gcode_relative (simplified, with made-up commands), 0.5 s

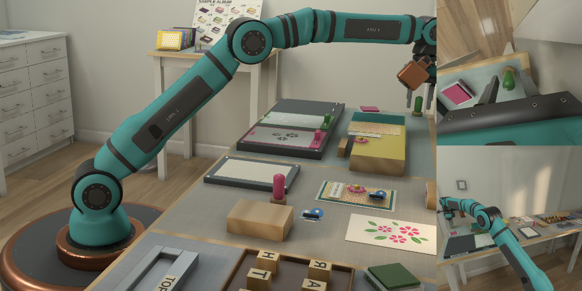R 193 979 36, 0 0 -100, 62 79 0, 46. Base. Camera 1437 -98 422, -90 30 -32, 32 95 0

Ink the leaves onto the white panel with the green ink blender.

G91 G1 X-0.1 Y0.3 Z-0.6 A0.0 B0.0 C0.0 S12.7
